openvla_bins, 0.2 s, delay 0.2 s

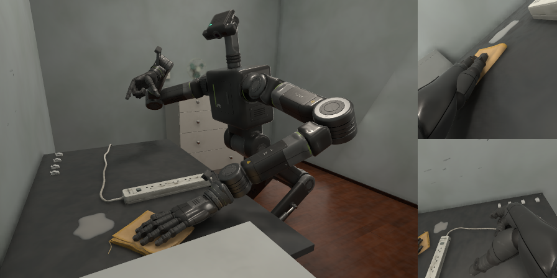R -266 -173 987, 21 82 -53, -97 13 -18, 72, tips 15 -12 123, 15 106 124, 6 43 74, -10 40 66, -21 39 60. L -88 262 616, -34 94 5, 80 26 55, 29, tips 56 -104 74, 27 -143 97, 4 -153 102, -17 -145 98, -40 -123 85. Camera 1118, 0 -96 -26

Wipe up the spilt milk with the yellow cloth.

128 128 128 128 128 128 190 128 128 128 128 128 128 128 128 128 128 128 128 128 128 128 119 128 127 127 141 132 38 128 128 128 128 128 128 128 128 128 128 128 128 128 128 128
